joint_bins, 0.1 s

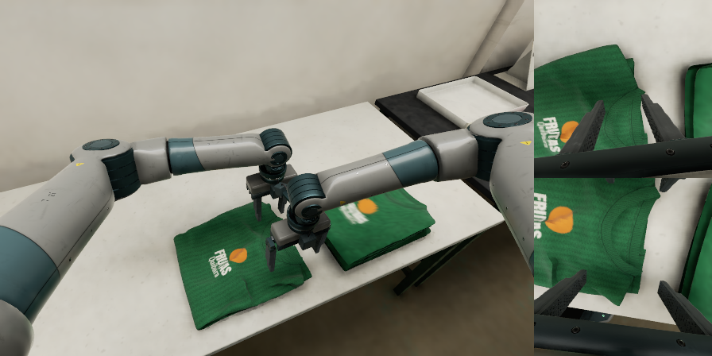R joints 80 26 -111 119 -111 71 -105, 447 -72 74, -1 2 -100, 40 -92 -3, 124. L joints 70 12 -91 85 71 -85 -82, 590 -9 73, -1 3 -100, 39 -92 -3, 64. Torso joints 815. Base. Head 0 48. Camera 136 -1 738, 67 0 -75, 0 -100 0

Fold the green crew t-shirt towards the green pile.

127 129 128 127 127 126 126 168 128 127 128 126 128 129 127 159 128 128 128 128 128 128
